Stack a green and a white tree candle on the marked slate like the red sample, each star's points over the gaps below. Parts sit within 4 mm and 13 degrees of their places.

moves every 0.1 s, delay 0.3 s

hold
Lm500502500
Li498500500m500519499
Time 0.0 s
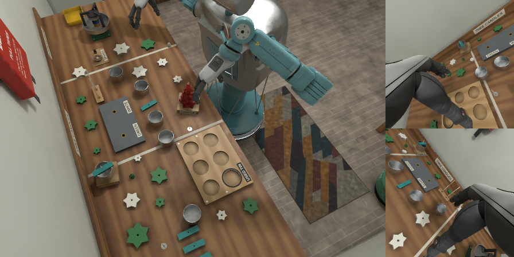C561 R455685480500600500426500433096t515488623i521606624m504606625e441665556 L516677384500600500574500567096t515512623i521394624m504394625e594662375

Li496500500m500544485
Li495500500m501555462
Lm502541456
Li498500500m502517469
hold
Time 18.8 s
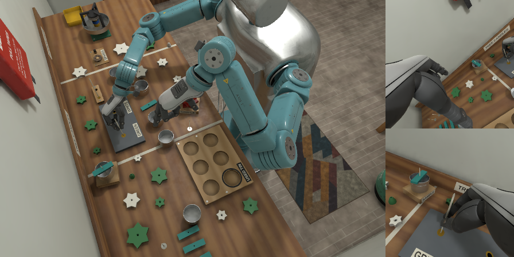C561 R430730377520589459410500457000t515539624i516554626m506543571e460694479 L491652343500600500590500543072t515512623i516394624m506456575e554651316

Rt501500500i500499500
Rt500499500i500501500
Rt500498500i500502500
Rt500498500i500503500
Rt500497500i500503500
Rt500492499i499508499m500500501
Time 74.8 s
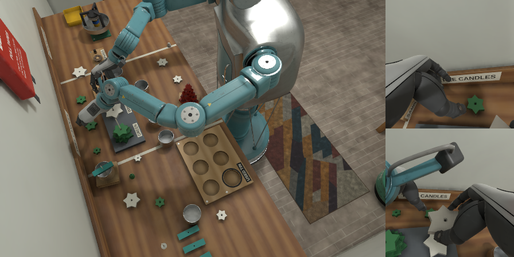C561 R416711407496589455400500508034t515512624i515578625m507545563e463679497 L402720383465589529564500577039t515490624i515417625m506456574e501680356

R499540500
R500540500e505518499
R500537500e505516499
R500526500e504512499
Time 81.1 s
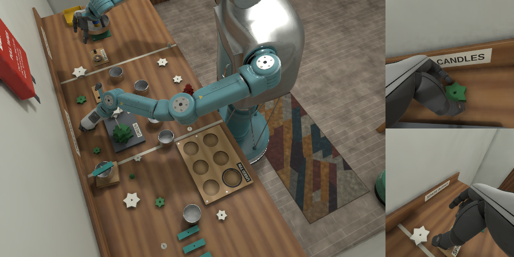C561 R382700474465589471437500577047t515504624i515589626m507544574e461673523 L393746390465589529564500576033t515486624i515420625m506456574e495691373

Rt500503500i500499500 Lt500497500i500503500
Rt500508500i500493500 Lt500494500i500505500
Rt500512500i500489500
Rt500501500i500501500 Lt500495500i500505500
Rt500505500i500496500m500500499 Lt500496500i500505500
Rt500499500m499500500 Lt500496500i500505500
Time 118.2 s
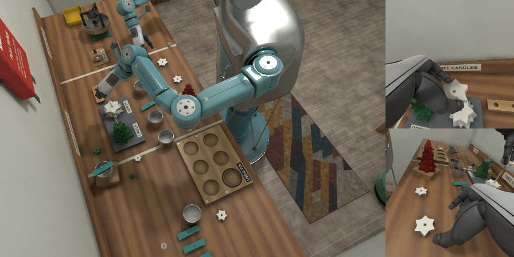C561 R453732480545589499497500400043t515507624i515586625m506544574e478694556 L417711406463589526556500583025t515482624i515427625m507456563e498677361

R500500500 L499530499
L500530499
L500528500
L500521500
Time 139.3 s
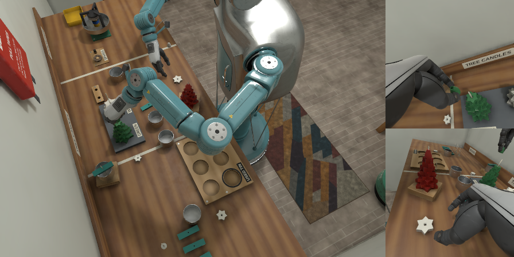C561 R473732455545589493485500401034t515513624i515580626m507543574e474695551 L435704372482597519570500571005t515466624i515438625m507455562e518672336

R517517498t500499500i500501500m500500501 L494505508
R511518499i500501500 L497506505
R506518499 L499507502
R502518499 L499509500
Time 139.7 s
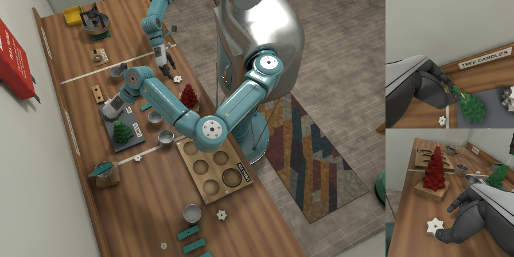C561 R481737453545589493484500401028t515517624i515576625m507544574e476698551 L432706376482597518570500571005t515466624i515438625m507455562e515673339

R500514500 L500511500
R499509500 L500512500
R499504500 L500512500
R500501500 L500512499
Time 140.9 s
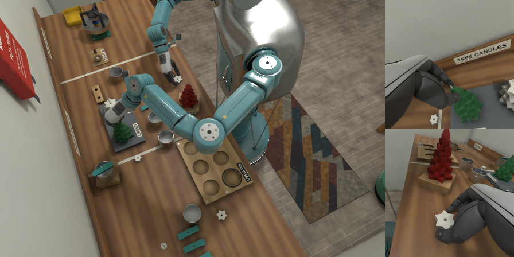C561 R484747453545589492484500401029t515516624i515577625m507543574e478703551 L431717377481597519570500571005t515466624i515438625m507455562e514678340

Lt500499500i500501500
Ri500495500 Lt500501500i500499500
Rt500503500i500495500 Lt500501500i500498500
Rt500503500i500495500 Lt500502500i500498500
Rt500503500i500495500 Lt500503500i500497500
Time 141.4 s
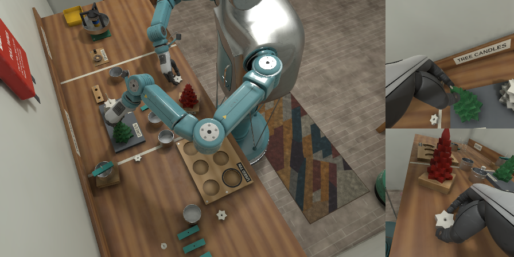C561 R484747453545589492484500401024t515519624i515573625m507543574e478703551 L431717377482597518570500571006t515467624i515437625m507455562e514678340

Rt500499500i500499500 Lt500511500i500492500m500501504
Rt500503500i500496499 Lt500511500i500492500m500501506
Rt500507499i501492498m500500497 Li500494500m500499507
Rt501511498i502490497 Li500497500m500500506
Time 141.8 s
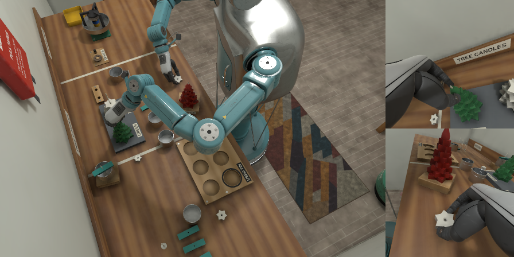C561 R484747453545589492484500401019t515522624i515569626m507543574e478703551 L431717377482597519570500571010t515469624i515434625m507455562e514678340

Rm500500497 Lm499500505
Rt501511498i501490498m500500497 Lm499501504
R500495500m500500497 L500495500e500494500
R500485500m500500497 L500488500t500501500
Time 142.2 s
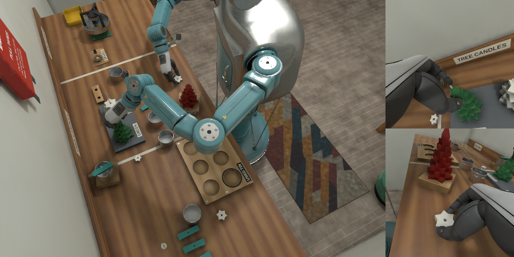C561 R484747453545589492484500401017t515522624i515567625m507543572e478703551 L431717377482597519570500571024t515480624i515426625m507456570e514678340

R496476498500501500500m500500497 L501478498
R490473495500503500500 L504469496
R485475492500508500500m500500497 L509470491500501500500
R481481490500514500500 L515478485500504500500
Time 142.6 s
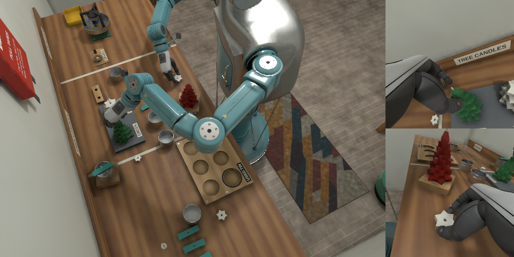C561 R484744453545589492484499401017t515523624i515567625m507543568e478701552 L431715377482597518570500571024t515480624i515425625m506457574e514676340

R477485488500517500500 L523491477500509500500
R473486486500518500500m500501498e493492494 L531503468499514500500
R472486485500519500500e492492492 L537512463499517500500
R471486485500520500500e492494490 L539514462500518500500
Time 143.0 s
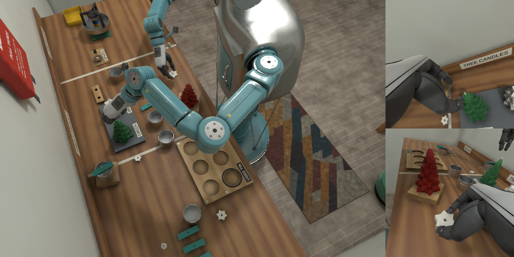C561 R478734450543589487473500404017t515523624i515567625m507543565e475698550 L434703373482597519572500569025t515481624i515425625m506457574e518672337

R471486485500519500500e492495488 L538514462500518499500
R471485485500519500500 L538513462500518499500
R471485485500519500500 L538513461500518500500
R472486485500519501500 L538514461499518500500
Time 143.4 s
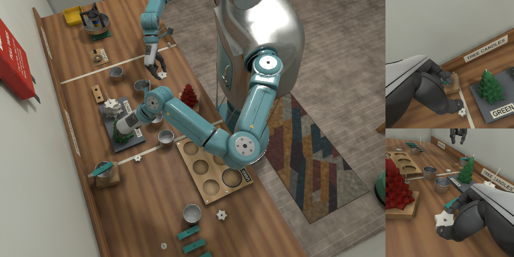C561 R466728443539589476448500415018t515523624i515567625m507544563e472695547 L449707359486597521586501551025t515481624i515425625m506457574e540674325

R472486484500519501500 L538514462499517500500
R471485484500519500500 L538514462499518499500
R471485485500519500500 L538513462499518499500
R472486485500519500500 L538513462500518500500
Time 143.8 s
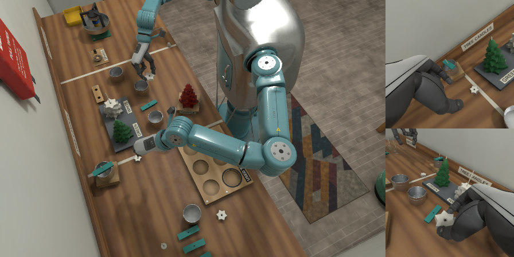C561 R454722437531589467426500432018t515523624i515567625m507544563e469693541 L465712343492597523596501527025t515481624i515425625m506457574e563673321

R472486484500519500500 L539514462500518500500
R472486484500519501500 L538514462499518500500
R472486484500519501500e492488472 L538513463499519499500
R472485484500519500500 L538513463499519499500
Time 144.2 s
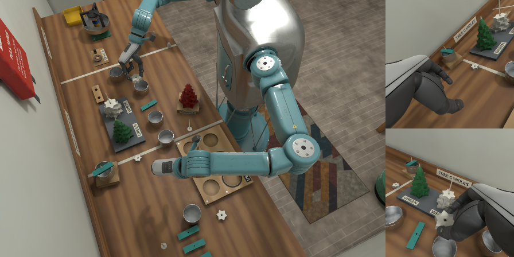C561 R441716430521589460411501455018t515523624i515567625m507544563e465691531 L482718327498597524600501503025t515481624i515425625m506457574e578670322

R472485484500519500500 L538513463499518500500
R472485484500519501500 L538514463499518500500
R476488486500517501500 L538513463499518499500
R481491489500513500500 L538514462499518499500
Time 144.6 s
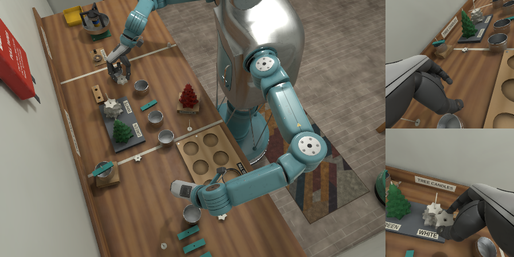C561 R429710423509589455402501481018t515523624i515567625m507544563e462686519 L498723310505597523597501477025t515481624i515425625m506457574e581669323

R488495494500508500500 L533513467499516499500
L525509476499513499500
L515505486499508499500
R500500500 L506503494
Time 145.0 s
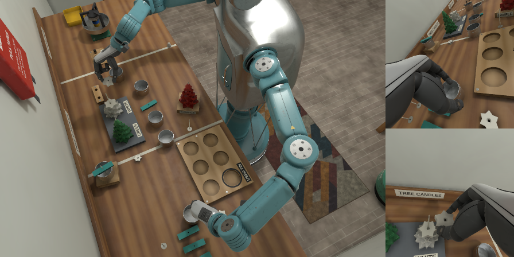C561 R418704417498589455400501505018t515523624i515567625m507544563e461682507 L515729294510597520588501453025t515481624i515425625m506457574e576672322

L501501498
hold
hold
R500503493 L504505507500501500500
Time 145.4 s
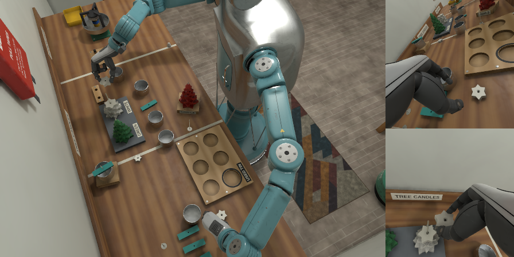C561 R417704416497589455400500508018t515523624i515567625m507544563e461681505 L522732287512598518582501442025t515481624i515425625m506457574e568675321

R500506486 L509509514
R500507481 L513513518
R499506481 L513515518
R499505486 L510517514
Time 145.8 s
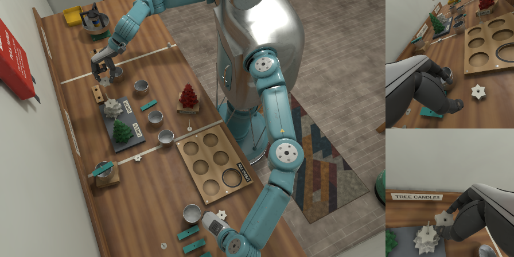C561 R417704415497589455400500508018t515523624i515567625m507544563e461681504 L522732288513598518581500442025t515481624i515425625m506457574e570675321

R499505492 L506518509
R499507496500501501500 L503518504
R500509498 L501517501
R501511500500500500500 L499513500
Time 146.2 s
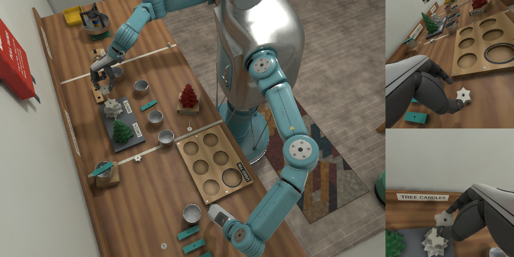C561 R416707408497589455400501508018t515523624i515567625m507544563e462682497 L527739295513598518581500441025t515481624i515425625m506457574e579671322

R500513500 L500508500
R500520501 L500504500
R500526500
R499529500e502512502
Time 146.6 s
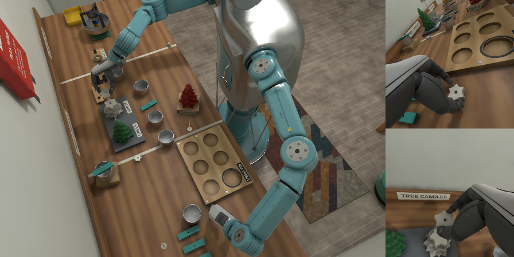C561 R416710407496589455400500509018t515523624i515567625m507544563e463684496 L528745296513598518581500442025t515481624i515425625m506457574e578673322

R500528500
R500521501
R500512500
R499505500
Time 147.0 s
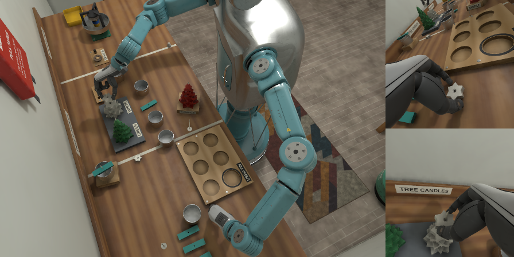C561 R416720407496589455400500508018t515523624i515567625m507544563e464689497 L528747296513598518581500442025t515481624i515425625m506457574e578673322

hold
hold
hold
Rt501505499i501495499 Lt500496500i500505500
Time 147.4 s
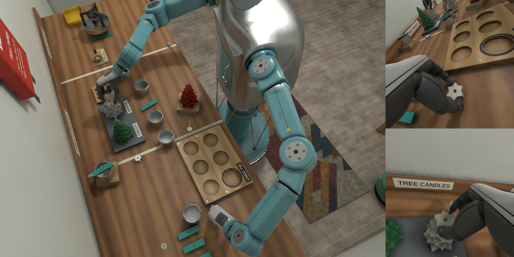C561 R416726407496589455400500508018t515523624i515567625m507544563e464692497 L528746296513598518581500442025t515481624i515425625m506457574e578673322

Rt501500500i500499500
Rt500499500i500501500 Lt500496500i500505500
Rt500499500i500502500 Lt500497500i500505500
Rt500498500i500502500 Lt500497500i500505500
Rt500497500i500503500 Lt500497500i500505500
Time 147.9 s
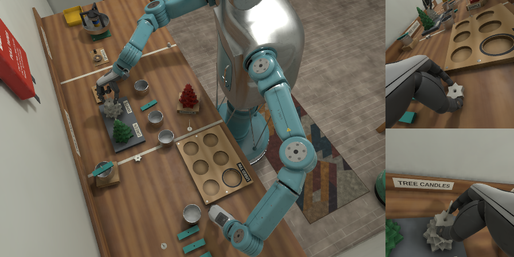C561 R416726407496589455400500508019t516522624i515568626m507544563e465692497 L528746296513598518581500442020t515478624i515429625m506457574e578673322

Rt500493500i500509500m500499504 Lt500497500i500505500
Rt500495500m500499506 Lt500499500i500503499
Rm500500506 Lt500495499i500506498m500500498
Rm499500506 Lm501500497
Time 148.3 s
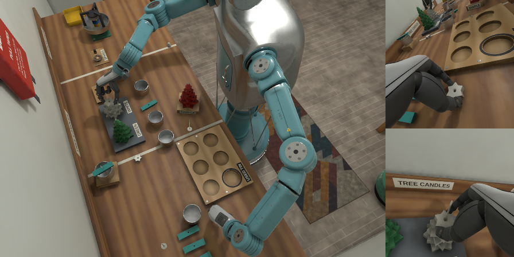C561 R416726407496589455400500508023t516519624i515571626m507544563e465692497 L528746296513598518581500442015t515475624i516433626m506457574e578673322

Rm499500505 Lt500493499i500506499
Rm500500504 Li501506499m500500497
R500496500 L500495500m500500497
R500488501 L500485500i501507498m500500497
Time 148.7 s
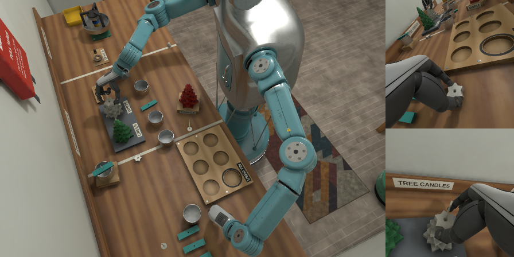C561 R416726407496589455400500508030t515515624i515578626m506543571e465692497 L528746296513598518581500442014t515475624i515435625m506457572e578673322

R501478506m500500501 L496475505500499500500t501493498m500500497
R502468514 L488469512500497500500m500500497
R504469520501498500500 L477470521500494500500t501492498m500500497
R506480522501493500500e494491527 L469475529500491500500
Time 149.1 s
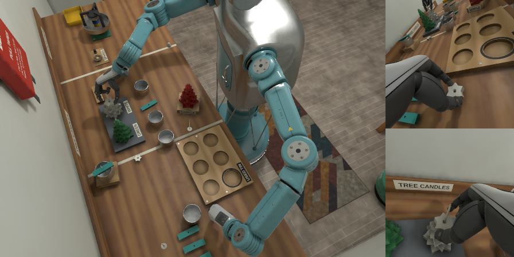C561 R416723407496589455400500508031t515515624i515578626m506544574e464691497 L528742296513598518581500442014t515475624i515435625m507457568e579672322

R508493524501488501500e496497534 L464479534500489500500i501508498m500499498
R511501527501484502500 L462479536500489500500m500499498
R513505530501482501500 L462479537501489500500t500491498i501509498
R513506531502481501500 L462480536501489501500t500490498i501510498m500499499
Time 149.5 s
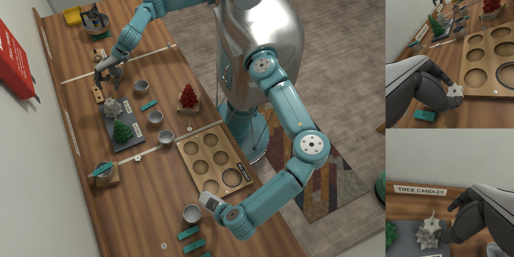C561 R418713415498589455400499502031t515515624i515578626m506544574e462686505 L517731306511598519587499450014t515475624i515435625m507456565e585668324

R513507531502481502500 L462480536500489501500t501489498i502510497
R514507531501481502500 L462479536500489500500
R514507531501482501500 L463479536501489500500
R514507531502482501500 L462480535501489501500
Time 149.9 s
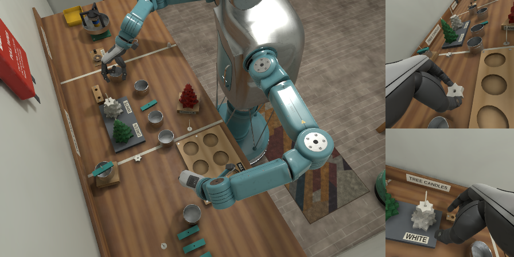C561 R424715428507591458403497476031t515515624i515578626m506544574e462688522 L501722321508598520593500464014t515474624i515435625m507455563e585666324

R514507531502481501500 L462481535500489501500
R514507531502481501500e512495532 L462482536500488500500
R513506531502481502500 L461484537501488500500
R514506531502481502500 L460488538501488500500e456512499
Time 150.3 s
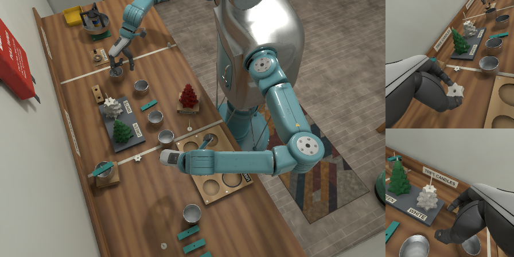C561 R430718442516592463413495451031t515515624i515578626m506544574e466689538 L485714336505598521598500479014t515474624i516435625m507455563e579669322

R514507531501481501500 L460491538500488500500e452509502
R514507531501481501500 L460494538500488500500
R514507531502481502500 L460497539500488500500
R514507531502481502500 L460497538500488501500
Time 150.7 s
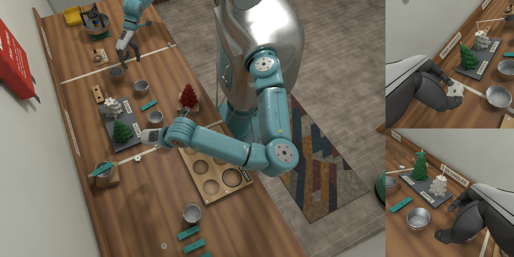C561 R436720455522593471430494429031t515515624i515578626m506544574e472688551 L468707352502598522600499496014t515474624i516435625m507455563e563675321

R515507531502481501500 L460497538500488501500
R515507531502481501500 L460497538500488501500
R514507531502481502500 L460497539500489500500
R514507531502481502500 L460497539500489500500e450496532
